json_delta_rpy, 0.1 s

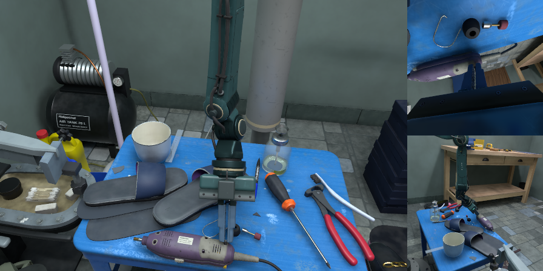R 513 -77 58, 67 6 -74, -1 100 8, 5. Camera 894 -66 624, -77 -12 -63, -15 99 0

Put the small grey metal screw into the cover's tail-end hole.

{"arm": {"position": {"x": -1.1, "y": -0.1, "z": -0.1}, "rotation": {"roll": 0.6, "pitch": -0.9, "yaw": 0.0}, "grip": 0.06}}
